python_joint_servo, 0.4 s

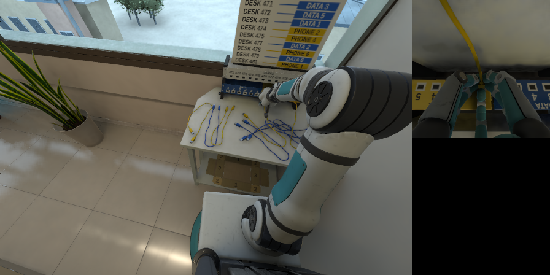R joints 9 18 110 12 6 -49, 722 -97 74, 71 -9 -70, 63 52 58, 17, tips 0 -13 145, 13 -4 146, 8 10 146, -14 18 145, -12 -4 146. Torso joints 479. Base. Camera 14 193 616, 58 5 -81, 9 -100 0
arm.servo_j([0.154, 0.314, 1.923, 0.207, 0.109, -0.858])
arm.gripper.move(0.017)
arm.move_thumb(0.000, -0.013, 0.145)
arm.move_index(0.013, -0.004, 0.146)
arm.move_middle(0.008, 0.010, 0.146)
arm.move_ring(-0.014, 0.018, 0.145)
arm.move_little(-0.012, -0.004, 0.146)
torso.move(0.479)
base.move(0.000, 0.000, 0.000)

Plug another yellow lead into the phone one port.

arm.servo_j([0.153, 0.312, 1.903, 0.190, 0.109, -0.841])
arm.gripper.move(0.000)
arm.move_thumb(0.000, -0.004, 0.140)
arm.move_index(-0.001, 0.000, 0.138)
arm.move_middle(-0.002, -0.002, 0.138)
arm.move_ring(-0.007, 0.010, 0.141)
arm.move_little(0.002, 0.001, 0.138)
